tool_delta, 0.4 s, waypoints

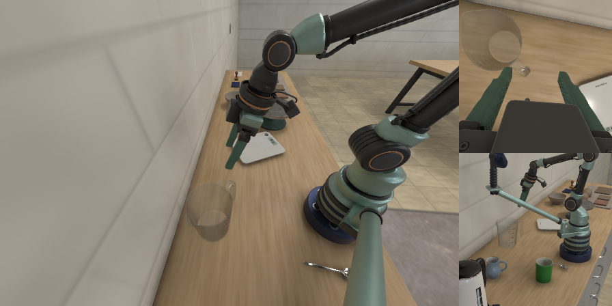R 1 274 284, -30 95 5, 1 -5 100, 65. Camera 1411, 0 69 72, 100 0 0

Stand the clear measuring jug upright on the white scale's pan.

R495363553513507453485
